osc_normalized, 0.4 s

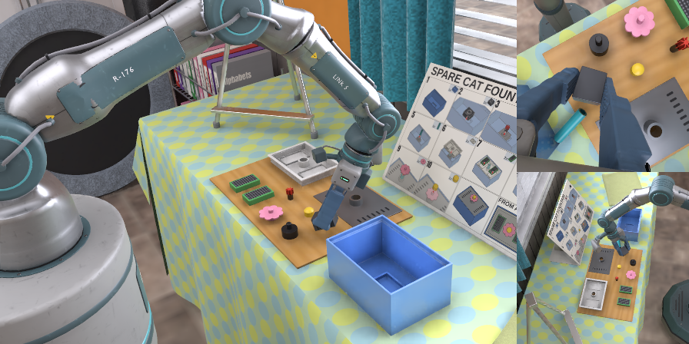R 590 -4 47, -38 25 -89, 72 68 -12, 37. Camera 42 -838 726, 38 79 -49, 86 -49 -13

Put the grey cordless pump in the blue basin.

[0.030, 0.061, 0.010, -0.384, -0.185, -0.206, 0.39]
